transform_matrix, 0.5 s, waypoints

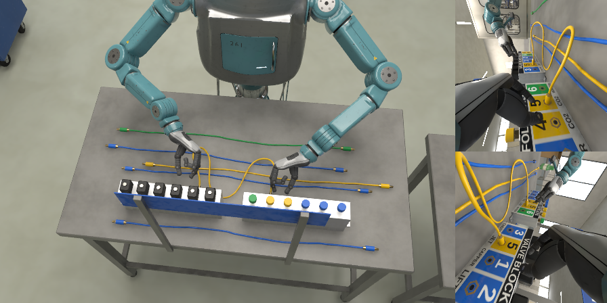R 590 -158 136, 86 -8 -51, 15 98 10, 14, tips 15 26 124, 15 68 125, 7 44 74. L 593 158 92, 75 -9 -66, -4 98 -19, 14, tips 15 -26 125, 15 -68 125, 6 -43 74. Base. Camera 1147 112 1427, -45 -10 -89, -13 99 -4
right matrix: -0.496 0.148 0.856 0.590 0.158 0.984 -0.079 -0.158 -0.854 0.096 -0.512 0.136; gripper: 0.014; thumb: 0.015 0.026 0.124; index: 0.015 0.068 0.125; middle: 0.007 0.044 0.074
left matrix: -0.666 -0.041 0.745 0.593 -0.167 0.981 -0.094 0.158 -0.727 -0.187 -0.660 0.092; gripper: 0.014; thumb: 0.015 -0.026 0.125; index: 0.015 -0.068 0.125; middle: 0.006 -0.043 0.074
base: 0.000 0.000 0.000

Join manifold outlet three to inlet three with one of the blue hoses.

right matrix: -0.259 0.600 0.757 0.543 0.414 0.777 -0.475 -0.269 -0.873 0.190 -0.450 0.153; index: 0.015 0.067 0.125
left matrix: -0.418 -0.517 0.747 0.546 -0.577 0.787 0.221 0.224 -0.702 -0.338 -0.627 0.104; thumb: 0.015 -0.027 0.124
